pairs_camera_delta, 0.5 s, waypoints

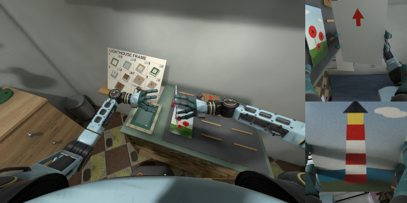R 126 35 520, -95 3 30, 25 63 74, 112, tips 19 -71 128, 19 71 129, -19 71 129, -19 -72 128. L 16 6 549, 99 15 -7, 2 -54 -84, 112, tips 19 78 123, 19 -79 124, -19 -79 124, -19 78 124. Base. Camera 603, 0 -60 -80

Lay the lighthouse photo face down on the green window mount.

R: position x=-55 y=-11 z=+15 rotation rx=+3.5 ry=-12.1 rz=+8.3 grip=-1 thumb thumb_x=+0 thumb_y=+6 thumb_z=+2 index index_x=+0 index_y=-9 index_z=+4 middle middle_x=+0 middle_y=-10 middle_z=+4 ring ring_x=+0 ring_y=+8 ring_z=+3 | L: position x=+21 y=-1 z=+0 rotation rx=-4.2 ry=+0.5 rz=-0.9 thumb thumb_x=+0 thumb_y=+0 thumb_z=+0 index index_x=+0 index_y=+0 index_z=+0 middle middle_x=+0 middle_y=+0 middle_z=+0 ring ring_x=+0 ring_y=+0 ring_z=+0 | base forward=+0 left=+0 turn_left=+0.0
